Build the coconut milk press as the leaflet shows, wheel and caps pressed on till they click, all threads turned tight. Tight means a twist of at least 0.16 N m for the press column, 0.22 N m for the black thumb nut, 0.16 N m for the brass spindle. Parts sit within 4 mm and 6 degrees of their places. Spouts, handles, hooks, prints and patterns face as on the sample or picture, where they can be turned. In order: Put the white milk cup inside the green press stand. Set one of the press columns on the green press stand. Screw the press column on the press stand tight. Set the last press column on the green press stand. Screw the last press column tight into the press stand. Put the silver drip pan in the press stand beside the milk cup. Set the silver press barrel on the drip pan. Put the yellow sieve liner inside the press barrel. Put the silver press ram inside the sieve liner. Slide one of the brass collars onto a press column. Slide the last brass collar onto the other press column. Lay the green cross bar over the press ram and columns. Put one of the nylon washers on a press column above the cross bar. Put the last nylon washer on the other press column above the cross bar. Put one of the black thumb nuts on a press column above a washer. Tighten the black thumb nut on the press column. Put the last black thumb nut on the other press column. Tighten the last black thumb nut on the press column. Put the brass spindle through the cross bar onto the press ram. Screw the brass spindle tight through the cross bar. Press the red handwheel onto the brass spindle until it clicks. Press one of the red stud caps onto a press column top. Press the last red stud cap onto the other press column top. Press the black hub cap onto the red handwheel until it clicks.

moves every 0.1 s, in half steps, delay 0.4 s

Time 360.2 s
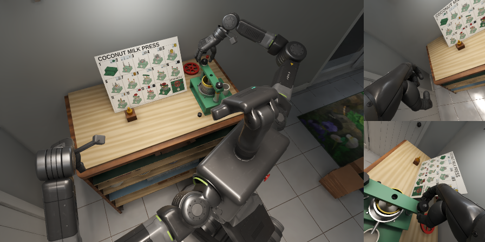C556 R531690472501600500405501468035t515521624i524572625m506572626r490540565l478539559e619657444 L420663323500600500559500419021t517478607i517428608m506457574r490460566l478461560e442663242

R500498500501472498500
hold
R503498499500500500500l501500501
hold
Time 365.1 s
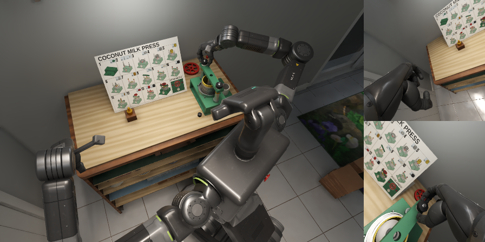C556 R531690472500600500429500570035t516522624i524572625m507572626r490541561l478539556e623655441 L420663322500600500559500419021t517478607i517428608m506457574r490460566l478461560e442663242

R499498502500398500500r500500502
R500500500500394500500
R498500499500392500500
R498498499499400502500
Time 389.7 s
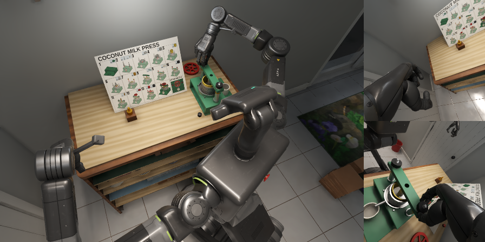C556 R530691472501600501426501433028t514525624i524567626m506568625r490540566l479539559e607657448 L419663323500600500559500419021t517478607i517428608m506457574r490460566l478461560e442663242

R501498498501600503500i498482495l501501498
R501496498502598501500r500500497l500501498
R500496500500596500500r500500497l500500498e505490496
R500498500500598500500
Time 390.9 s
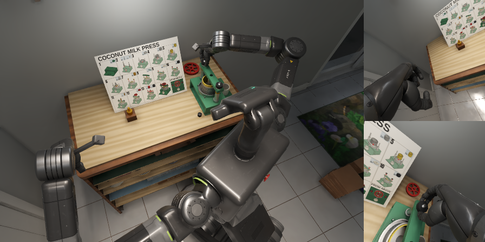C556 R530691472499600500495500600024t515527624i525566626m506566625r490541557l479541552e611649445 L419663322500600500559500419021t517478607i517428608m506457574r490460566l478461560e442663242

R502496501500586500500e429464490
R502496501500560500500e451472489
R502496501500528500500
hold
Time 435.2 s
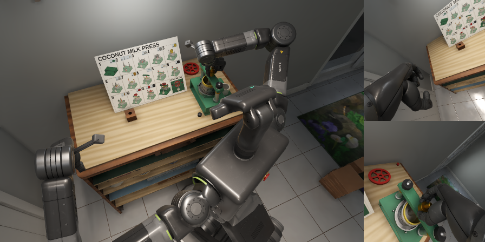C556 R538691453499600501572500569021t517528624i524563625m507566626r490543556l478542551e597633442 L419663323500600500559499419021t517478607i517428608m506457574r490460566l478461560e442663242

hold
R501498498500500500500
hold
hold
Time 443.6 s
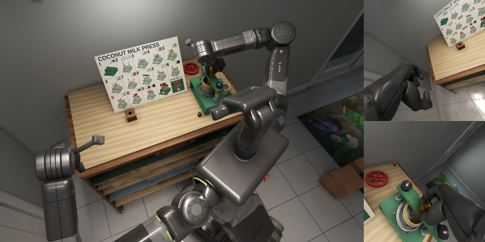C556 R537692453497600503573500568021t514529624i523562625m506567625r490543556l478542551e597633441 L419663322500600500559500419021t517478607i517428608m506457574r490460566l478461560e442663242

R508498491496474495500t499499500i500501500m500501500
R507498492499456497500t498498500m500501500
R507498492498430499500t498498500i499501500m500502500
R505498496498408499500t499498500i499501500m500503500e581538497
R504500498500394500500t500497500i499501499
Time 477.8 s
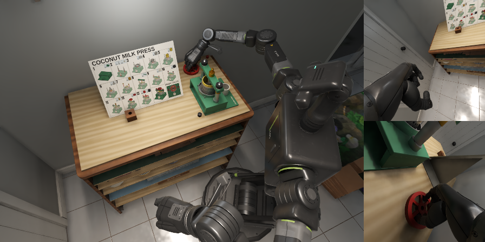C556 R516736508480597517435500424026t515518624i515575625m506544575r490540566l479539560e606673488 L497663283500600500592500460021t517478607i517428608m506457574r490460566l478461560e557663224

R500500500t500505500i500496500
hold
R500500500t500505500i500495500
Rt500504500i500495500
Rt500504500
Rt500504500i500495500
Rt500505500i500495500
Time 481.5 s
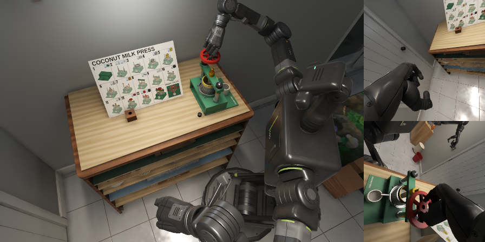C556 R537677462475597505484501401013t514528624i515566625m506545563r490543556l478542551e617663488 L497663283500600500592500460021t517478607i517428608m506457574r490460566l478461560e557663224

hold
R499498502
hold
hold
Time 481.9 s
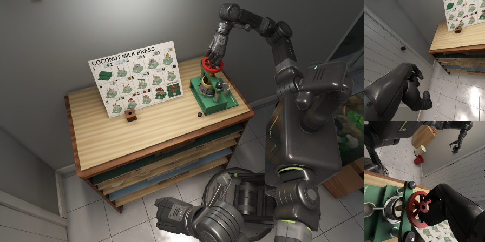C556 R538678452475597504486501401013t514528624i515566625m506545563r490543556l478542551e618662488 L498663282500600500592500460021t517478607i517428608m506457574r490460566l478461560e557663224

Rt504526490
hold
hold
hold
R500504500497500498500
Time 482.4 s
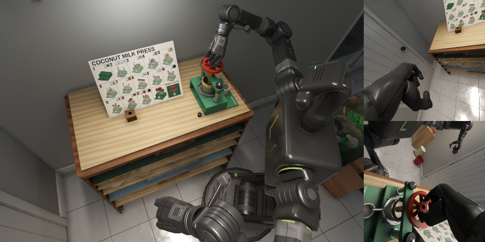C556 R538678452475597504486500401013t514528624i515566625m506545563r490543556l478542551e618662488 L498663283500600500592500460021t517478607i517428608m506457574r490460566l478461560e557663224

R500508500496500495500
R502510501497500493500
R502510501497500493500
R500508500
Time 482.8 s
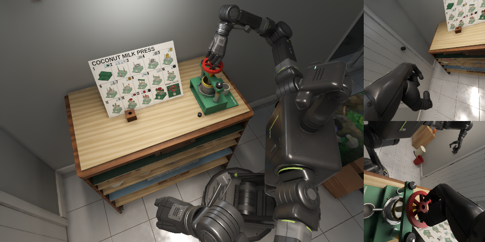C556 R538678452475597503486500401013t515528624i515566625m506545563r490543556l478542551e618662488 L498663283500600500592500460021t517478607i517428608m506457574r490460566l478461560e557663224

R500506500
R501502498
R501500498
hold
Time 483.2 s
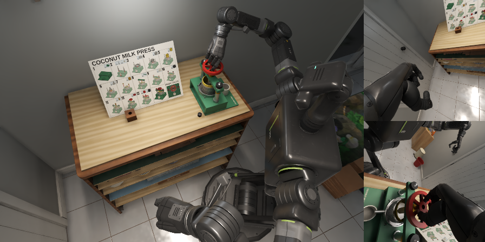C556 R538681453479598501486498401013t515528624i515566625m506545563r490543556l478542551e617663488 L497663283500600500592500460021t517478607i517428608m506457574r490460566l478461560e557663224

hold
hold
hold
hold
R500506500
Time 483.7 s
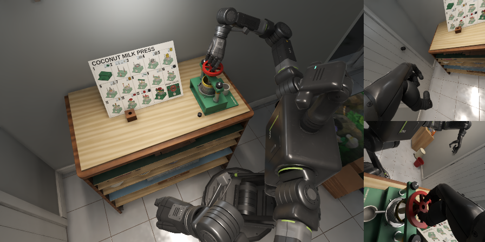C556 R538682452479598501486498401013t515528624i515566625m506545563r490543556l478542551e618663488 L498663283500600500592500460021t517478607i517428608m506457574r490460566l478461560e557663224

R500514500
R500518500
R500514500
R500510500t502526491
R498506499
R498504499
hold
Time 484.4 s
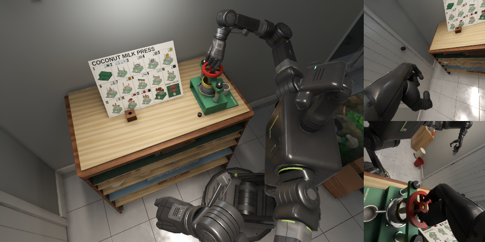C556 R538684452479598501486498401013t515528624i515566625m506545563r490543556l478542551e618664488 L498663283500600500592500460021t517478607i517428608m506457574r490460566l478461560e557663224

hold
hold
hold
hold
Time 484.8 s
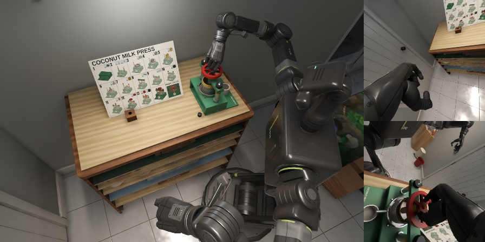C556 R538686452479598501486498401013t515528624i515566625m506545563r490543556l478542551e619665489 L498663283500600500592500460021t517478607i517428608m506457574r490460566l478461560e557663224

hold
Rt501514497i502485496
R500498500t501500500i500499500
Rt500499500i500501500
Rt500499500i500502500
Rt500498500i500502500
R500498500t500498500i500502500
R500494500t500493500i500506500m500499504r500499504l500499501
R500488500500500496500t500493500i500504500m500498507l501497503
R497488501500500488500t500495500m500499509r500498507l501498505
R496490500500500481500t500499500l500499503
R494490499499500478500m500501504r500500503l500500502
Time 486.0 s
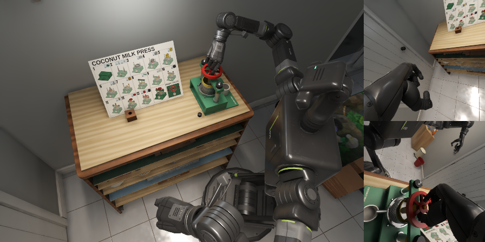C556 R538686452479598501486498401018t515524624i515570626m506545563r490543556l478542551e619665488 L498663283500600500592500460021t517478607i517428608m506457574r490460566l478461560e557663224

R494490499499500478500t500501500m500500502r500500502l500500502
R496492500500500484500m500500502r500500502
R498494499499500490500
Rr500500502l500500502
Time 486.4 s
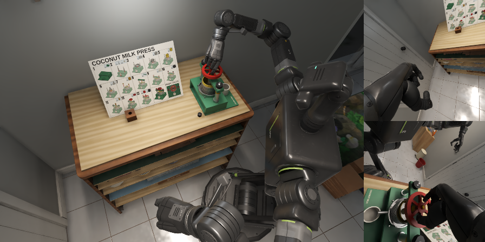C556 R538684452487599501486499401025t515518624i515574626m506543571r490541562l479539556e615662488 L498663283500600500592500460021t517478607i517428608m506457574r490460566l478461560e557663224

R500498500501500498500r500499501
hold
Rl501500501
Rt500503500i500497500
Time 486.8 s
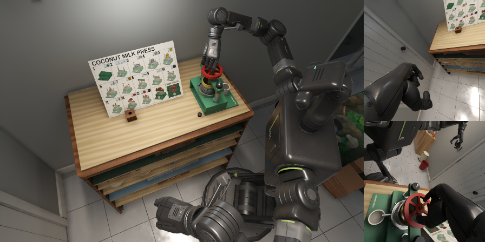C556 R538683452499600500485500401024t515519624i515574626m506543574r490541565l478539557e609660488 L497663282500600500592500460021t517478607i517428608m506457574r490460566l478461560e557663224

Rt500508500i500491500
Rt500512500i500488500
Rt500503500i500498499
Rt501505499i501494498m500500499r500500499l500500499
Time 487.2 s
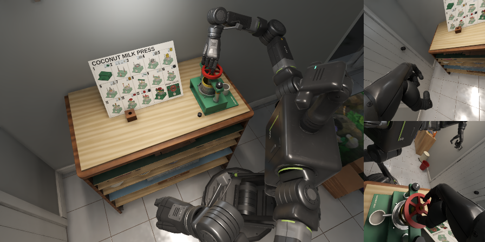C556 R538683452500600500485500401024t515519624i515574626m506543574r490540566l479539559e609659488 L497663282500600500592500460021t517478607i517428608m506457574r490460566l478461560e557663224

Rt500501500i500497500m500501500r500501500l500500501
Rt500503500i500498500r500500501l500500501
Rt500502501i500499501m500500501r500500501l500500501
Rt500502500i500498500
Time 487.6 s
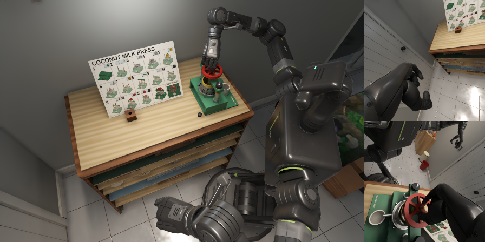C556 R538683452500600500486500401012t515528624i515565625m506543574r490540566l479539559e609659488 L497663283500600500592500460021t517478607i517428608m506457574r490460566l478461560e557663224

Rt501507498i501492498m500500498r500500498l500500498
R500504500t500502500i500499500m499500500r500500499l500500499
R500510500
R502514501t499498501i499503501m500500501r500500501
R502518501t500504499i500497499m500500499r500500499
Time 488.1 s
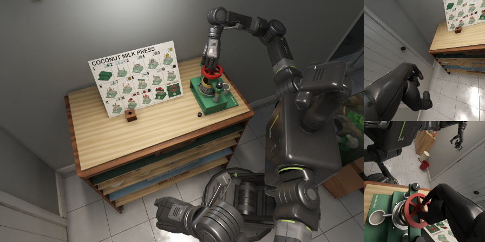C556 R538683452500600500485500401007t515531624i516562625m507544574r490540566l479539560e609659488 L497663283500600500592500460021t517478607i517428608m506457574r490460566l478461560e557663224

R499524502t501507498i501494498m500500497r500500497l501500497
R499528502t501508498i501493498
R499530502i501494499m500500497r500500497
R500532504t501510497i501493498m500500497r500500497l501501498
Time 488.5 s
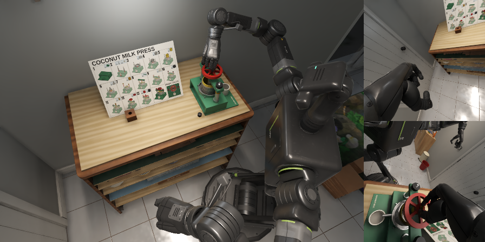C556 R538683452499600500485500401003t515533624i516558625m506544574r490540565l478539559e609660488 L498663282500600500592500460021t517478607i517428608m506457574r490460566l478461560e557663224

R500532504t501509498i501495499m500500497l501501498
R500534504t500507498i500497499m500500497r500500497l500500498
Rt500505499i500499500m500500497r500501498l500500498
Rt500504499i500500501l500501499
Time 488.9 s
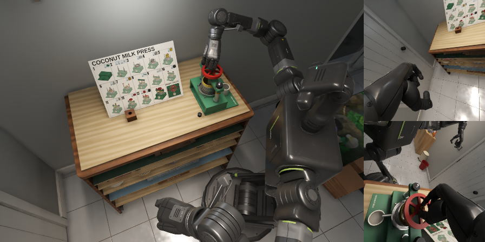C556 R538684452498600500485500401003t515532624i516556624m506544571r490540562l479539556e610660488 L498663282500600500592500460021t517478607i517428608m506457574r490460566l478461560e557663224

R499536506i500501501m500500499r499502500l500501500
Rt500504500m500500501r499501501l500500501
R499534506t500504500m500500502r500500502l500500502
Rt500503500i500503501m500500503r500500502l500499502
Rr500500502l500499502
Rt500502500m500500502r500500502
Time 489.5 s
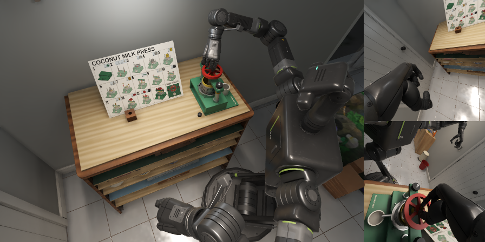C556 R538684451498600500485500401004t515531624i516555624m506544567r490541559l479541554e609660488 L498663282500600500592500460021t517478607i517428608m506457574r490460566l478461560e557663224

Rm500499502r500499502l501500502
Rt500501500m500500501l501500501
R500524504i500501500r500500499l500500499
R499510506t500499500m500501499
R499484506t500498500i500502500
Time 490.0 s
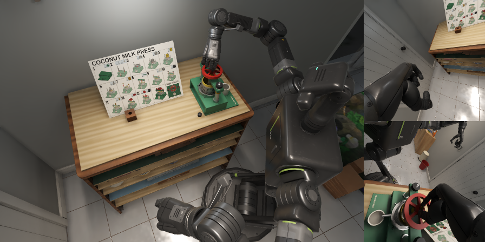C556 R538684452498600501485500401003t515532624i516556624m506543571r490541563l479539557e609660488 L498663282500600500592500460021t517478607i517428608m506457574r490460566l478461560e557663224

R498454503t500497500i500502500m500500499
R497442505499500502500t500497500i500502500
R494452510t500493500i499510501m500499501r500500502l500500502
R486472524501502505500t500494500i499510501m500499503
R475490541501504510500t500496500i499508501
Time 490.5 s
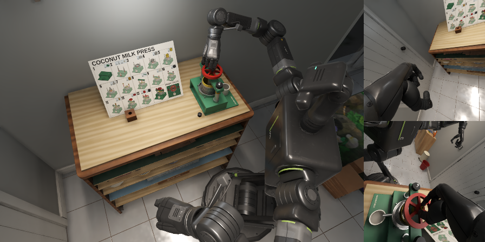C556 R538681452500600500485500401005t515531624i516558624m506544570r490541562l478539556e608659487 L497663282500600500592500460021t517478607i517428608m506457574r490460566l478461560e557663224

R464512560503506518500i499504500m500500502r500500502l501500502
R458526570505508526500m500500502r500500502
R456536576507512535500e526518507
R458540578508514537500r500500501e538520507
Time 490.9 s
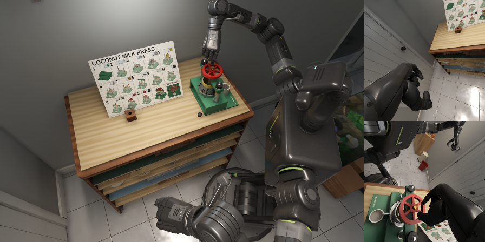C556 R535673456497600501484500401016t515524624i516567625m506543572r490541563l478539557e605657487 L498663282500600500592500460021t517478607i517428608m506457574r490460566l478461560e557663224

R458542578510514538500
R456544576512514538500
R455544575512512538500
R453544574512512538500
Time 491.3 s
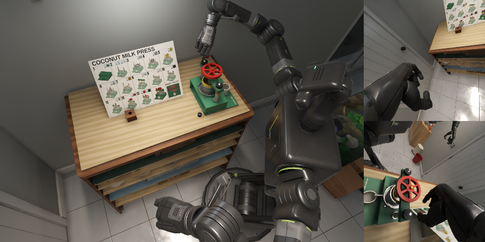C556 R527678470480598504478500402017t515524624i515569625m506543574r490541565l479539559e608660487 L497663283500600500592500460021t517478607i517428608m506457574r490460566l478461560e557663224

R453546574513514536500
R456546574513514536500
R455548571513512533500
R457550568511510528500
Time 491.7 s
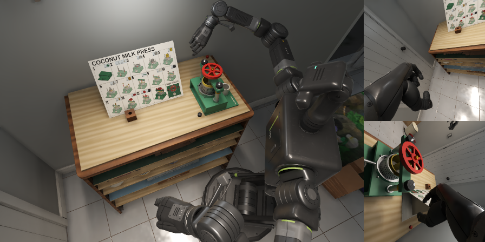C556 R515688489452586516468500405017t515524624i515569625m506543574r490541566l479539559e615666489 L498663283500600500592500460021t517478607i517428608m506457574r490460566l478461560e557663224

R464550556508508519500
R473544542505504510500
R485532521
R494524506
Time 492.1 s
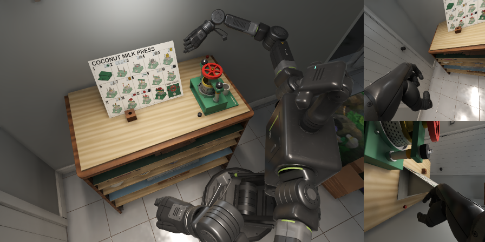C556 R506696504436572528460500408017t515524624i515569625m506543574r490541566l479539559e616669489 L498663283500600500592500460021t517478607i517428608m506457574r490460566l478461560e557663224

R498512499
hold
R501498498
hold
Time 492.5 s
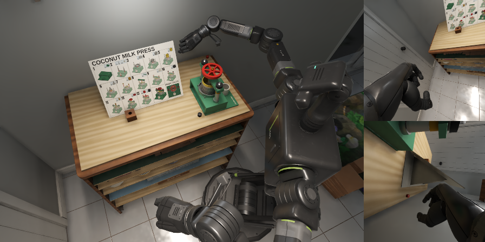C556 R500706514431564533457500410017t515524624i515569625m506543574r490541566l479539559e611671489 L497663283500600500592500460021t517478607i517428608m506457574r490460566l478461560e557663224

hold
R498510499e500522500 L498510499e490518501
R498528499e497556501 L498528499e480544507
R498546499e497580501 L497544501e474564508
R498552499e497584501 L497550501e478566505
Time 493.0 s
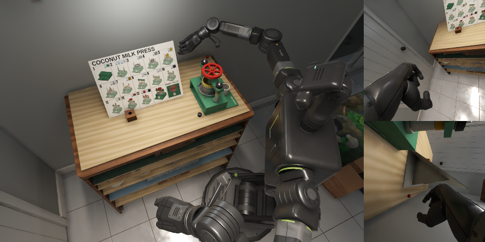C556 R500708514431564533457500410017t515524624i515569625m506543574r490541566l479539559e611672489 L497663283500600500592500460021t517478607i517428608m506457574r490460566l478461560e557663224

R498550499500500500500e497576501 L498552499e484562504
R500540500e497572501 L499544497e481560505
R503532499e497572501 L502536497e473560510
R501518498e496566500 L504522498e466552514
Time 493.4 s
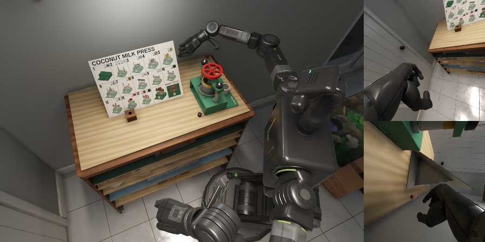C556 R500714514431564533457500410017t515524624i515569625m506543574r490541566l479539559e610682489 L497669283500600500592500460021t517478607i517428608m506457574r490460566l478461560e554671225

R501500498e495544497 L504506500e473530510
Re497518498 L503498499
hold
hold
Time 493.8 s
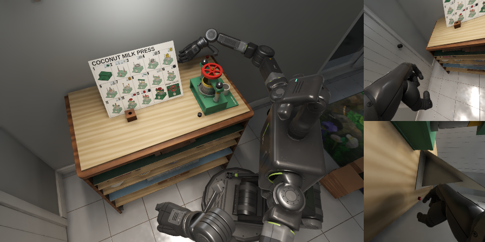C556 R500725514431565533457500410017t515524624i515569625m506543574r490541566l479539559e610702489 L497680283500600500592500460021t517478607i517428608m506457574r490460566l478461560e548688227

hold
R488500497
R474500493
R450504486
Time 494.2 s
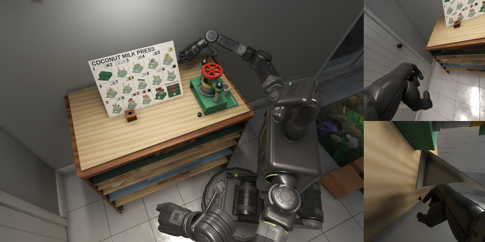C556 R500724514431564533457500410017t515524624i515569625m506543574r490541566l479539559e609704489 L497680283500600500592500460021t517478607i517428608m506457574r490460566l478461560e546689228

R426504479501502503500
R407506472
R401508471
R407510472502500501500
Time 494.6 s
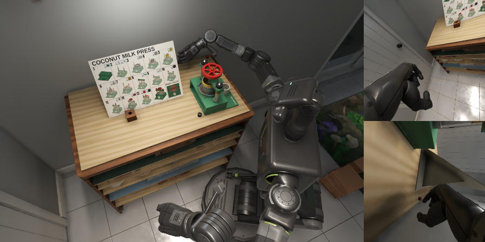C556 R497725513431564533457500410017t515524624i515569625m506543574r490541566l479539559e606705488 L498680283500600500592500460021t517478607i517428608m506457574r490460566l478461560e546689228

R426512479
R454514487
R478514494501502503500
R494506499
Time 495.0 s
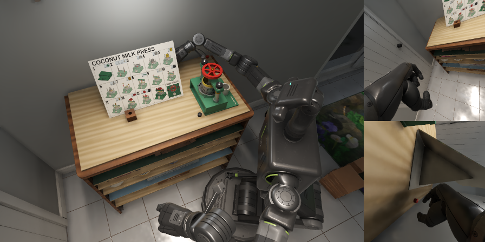C556 R476727508431564533457500410017t515524624i515569625m506543574r490541566l479539559e583710482 L497680283500600500592500460021t517478607i517428608m506457574r490460566l478461560e546689228

hold
hold
hold
hold
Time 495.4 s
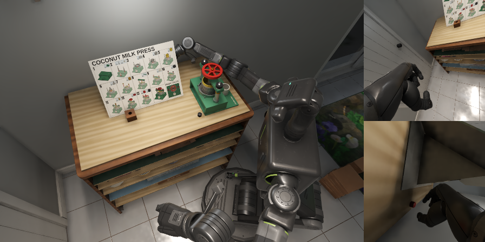C556 R467730505430563534456500410017t515524624i515569625m506543574r490541566l479539559e577711479 L497680283500600500592500460021t517478607i517428608m506457574r490460566l478461560e546689228

hold
hold
R503498499
R504498500
hold
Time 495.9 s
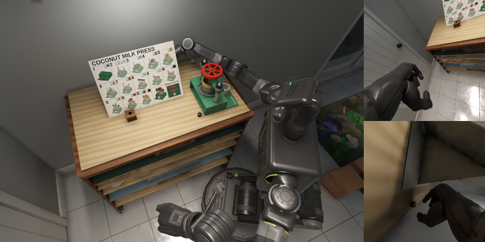C556 R467730505430563534456500410017t515524624i515569625m506543574r490541566l479539559e577711479 L497680283500600500592500460021t517478607i517428608m506457574r490460566l478461560e546689228

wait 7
R504502498
R507510497501498498500
R505518499
R504524498
R504522498
